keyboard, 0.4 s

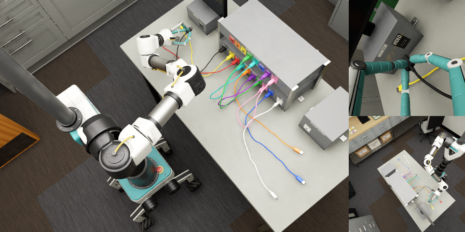R -144 1356 1001, 59 55 59, -39 83 -39, 9, tips 0 -4 195, 14 4 198, -13 4 198. Base. Camera 1428, -14 92 37, 99 15 0

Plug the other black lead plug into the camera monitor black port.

> d19 f14 w11 e5 index -1 1 -1
